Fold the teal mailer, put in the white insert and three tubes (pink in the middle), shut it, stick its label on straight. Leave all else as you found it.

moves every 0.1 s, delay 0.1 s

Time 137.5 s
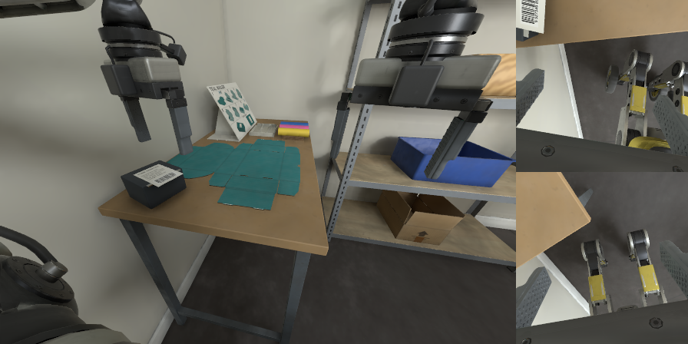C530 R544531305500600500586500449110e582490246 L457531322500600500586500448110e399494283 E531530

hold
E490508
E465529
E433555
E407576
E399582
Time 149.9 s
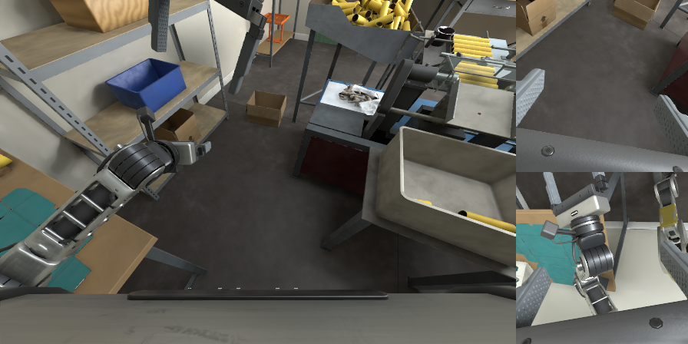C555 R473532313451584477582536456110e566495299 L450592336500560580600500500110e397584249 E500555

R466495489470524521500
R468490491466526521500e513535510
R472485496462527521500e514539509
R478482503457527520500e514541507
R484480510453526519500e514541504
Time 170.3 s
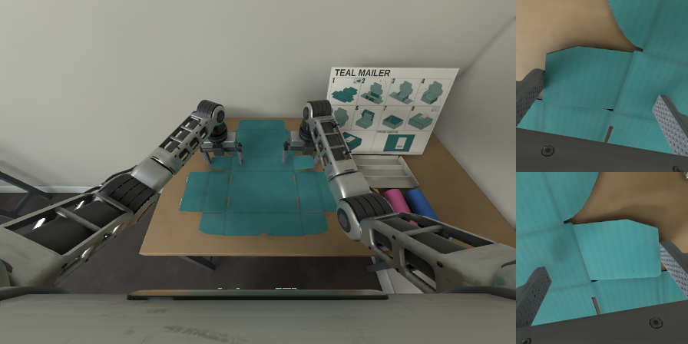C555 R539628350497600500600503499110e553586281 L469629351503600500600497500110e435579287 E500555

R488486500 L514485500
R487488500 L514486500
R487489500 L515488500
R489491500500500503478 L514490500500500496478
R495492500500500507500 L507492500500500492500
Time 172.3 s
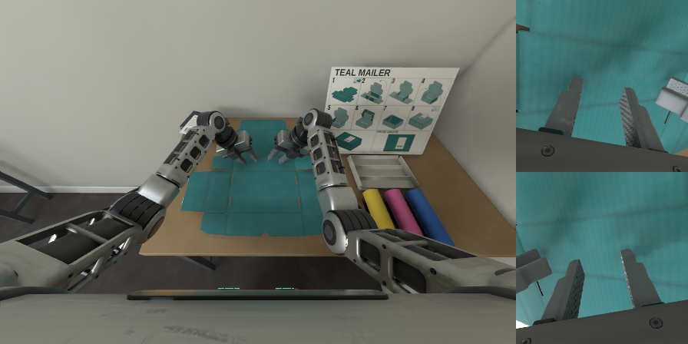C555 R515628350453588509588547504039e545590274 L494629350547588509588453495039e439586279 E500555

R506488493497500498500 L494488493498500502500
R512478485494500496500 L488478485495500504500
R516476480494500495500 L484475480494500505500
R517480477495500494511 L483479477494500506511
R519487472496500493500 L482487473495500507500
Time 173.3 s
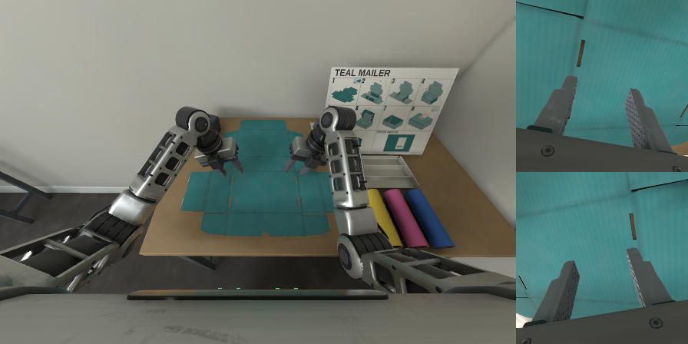C555 R531619325473596500596527499050e562598260 L477619325527596500596473500050e422591267 E500555

R519512454500500491500e541504466 L481512454499500510500e464495479
R517516451500500491540e544500463 L482516450499500510540e469497475
R516519448500499490500e550492465 L483518447500501510531
R514519449499499490500e550486472 L485518449500501510500
R509512467499500494500e532488484 L491512468
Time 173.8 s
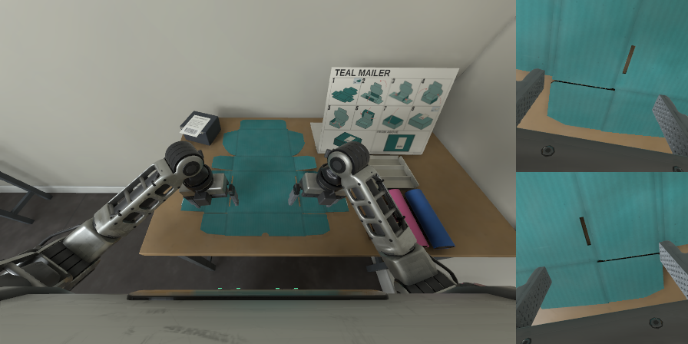C555 R540627299492600501600508500110e586596242 L467627299509600501600491499110e407590253 E500555

Re512495495 L497505490499500502500
R500501500 L500501500
hold
R500501500 L501500500
R501507501 L503506501
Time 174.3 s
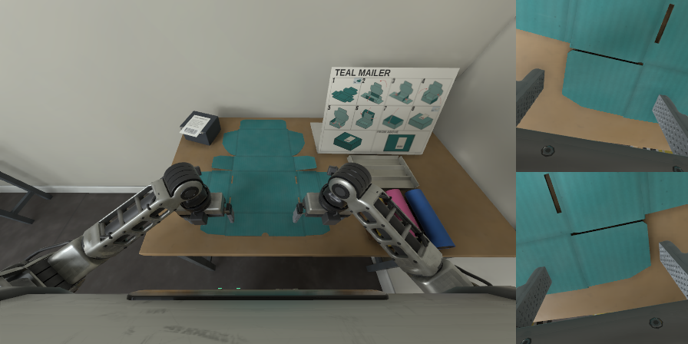C555 R542629293495600500600505500110e589594240 L466629294505600500600495499110e407590251 E500555

R502512501 L506513501
R501512500 L506513500
R498509500 L504508500
R494504501 L506504500
R490501501 L509502501
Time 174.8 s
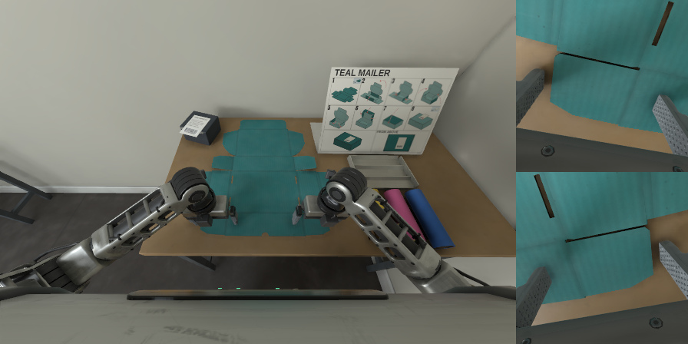C555 R542634293495600500600505500110e589595239 L468633294505600500600495499110e409592251 E500555

R490500500 L512501500
R492499500 L511500500
R491495500 L511496500
R490490499 L510491500
R490487499 L510487500
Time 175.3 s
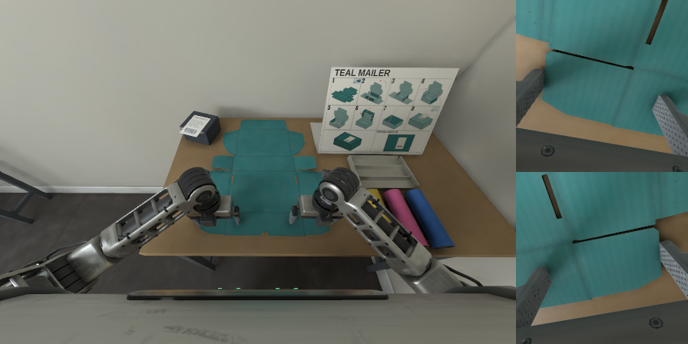C555 R540633294498600500600502499110e587595241 L470633294502600500600498500110e411592253 E500555

R490487499e502498508 L511486500
R489487499e506495512 L512485500
R489486499e507494514 L513485500e502498510
R488486499e506494514 L514485500e499494514
R487487499e505494515 L514486500e499493516
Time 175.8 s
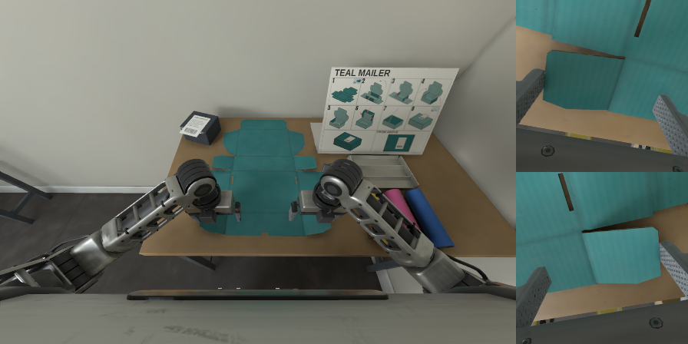C555 R538625294498600500600502499110e590593248 L472625294502600500600498500110e412591258 E500555

R487489499e502495513 L514488500e500495514
R488490500500499504478e502497510 L513490500500500495478e500496510
R492492500500499509500e511493502 L509492500500500491500e489493503
R499492500500500513460e522488494 L501492501501500487465e476488496
R501492499500500517473e525488484 L499492500501500482500e471488486
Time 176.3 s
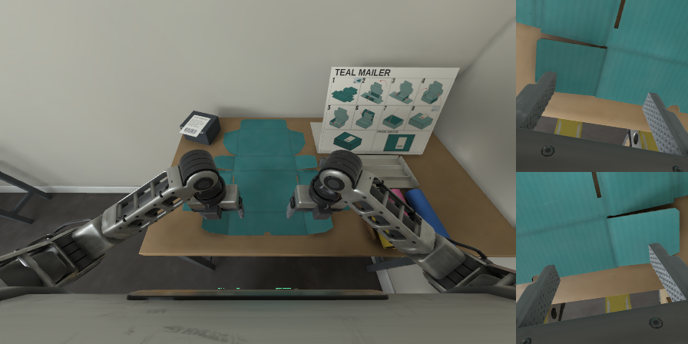C555 R534619293490599500599510500074e594589251 L476619294510599500599490500074e408587262 E500555

R499492500500500520473e521490478 L501492500500500480477
R493494500500500521500 L507493500500500480500
R486496500500500519500 L514496500500500481500
R477501500500500513500 L523501500500500487500
R470506500500500507500 L529506501500500493500
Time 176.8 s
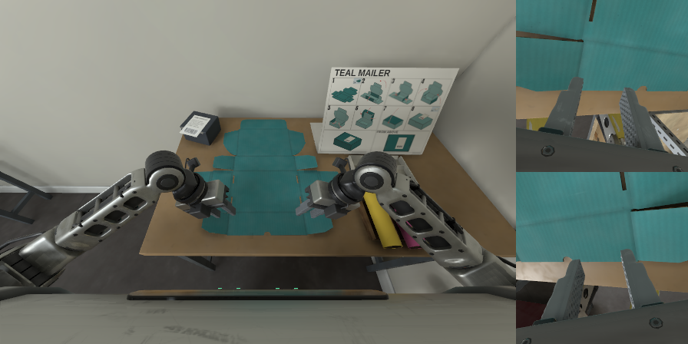C555 R530616294457590500590543500038e599588242 L480617294543590500590457500039e401586253 E500555

R471513501 L530513500500500497500
R476518500 L525518500
R482520500 L518520499
R487519500 L512520500
R493516500 L507516500
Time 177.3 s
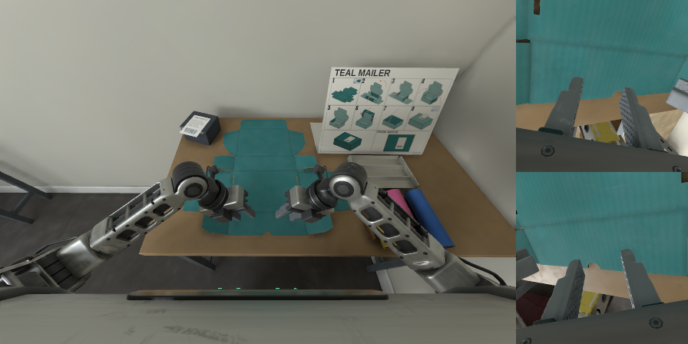C555 R517625294453588500588547500038e591593243 L493625294547588500588453500039e410591253 E500555

R496512499 L504512500
R499506500
R500500504 L499501497
R502491523501500495500 L497494487500500502500
R503485543502501488517 L493490476500500504500
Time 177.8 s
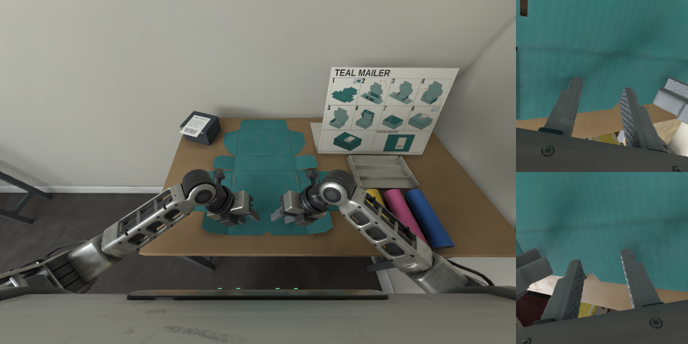C555 R516628295454589500589546500038e589594246 L494628293547589500589453500039e410592252 E500555

R500489554504501482500 L489489472501500507500
R496497556506502478500 L485490474501500510462
R492505557508502475500 L478493479502500515500
R491510554508502475540 L471496485503499520500
R493515534506501483540 L465497490503499525500
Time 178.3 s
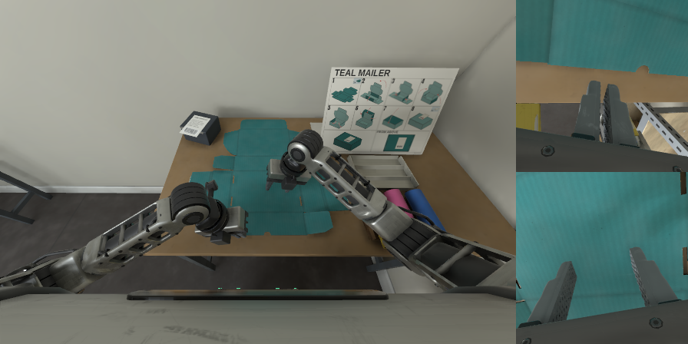C555 R514626324490599510600510500069e570588275 L486624280528596503596472499000e407591250 E500555

R498519512503500494525 L464497494503499526500
R501519501 L477498500502500517500
R501515499 L492500506
R499512500 L498501506
R500512499 L500500502500500500500
